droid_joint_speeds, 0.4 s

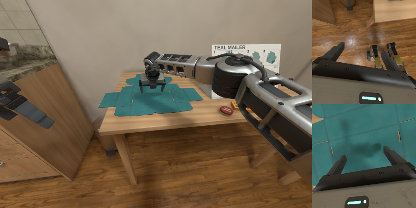R joints 98 5 -105 47 -94 65 -134, 673 -54 823, 47 0 -88, 0 -100 0, 110. L joints 118 72 -83 125 111 -102 37, 337 268 951, 19 -7 -98, -34 -94 1, 110. Torso joints 232. Base. Head -7 36. Camera 127 -11 1120, 80 -10 -59, -12 -99 0

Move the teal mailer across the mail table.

[-0.15, -0.05, -0.04, -0.12, -0.04, -0.12, -0.02, 0.00, -0.42, -0.08, 0.01, -0.70, 0.21, 0.77, -0.05, 0.00, 0.000, 0.000, 0.000, 0.000, 0.00, 0.00]
